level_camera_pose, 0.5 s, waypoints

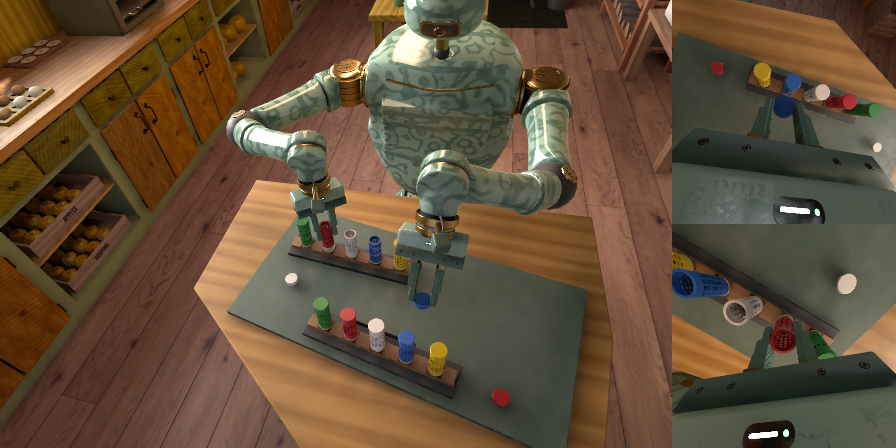R -99 711 628, 6 98 -17, -94 0 -35, 27. L 85 628 390, -18 87 -47, -93 0 36, 27. Base. Camera 808, -8 74 67, 99 11 0
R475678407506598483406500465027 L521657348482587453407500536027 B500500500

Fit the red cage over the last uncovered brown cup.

R475677407506598483406500465039 L521657347482587453407500536020
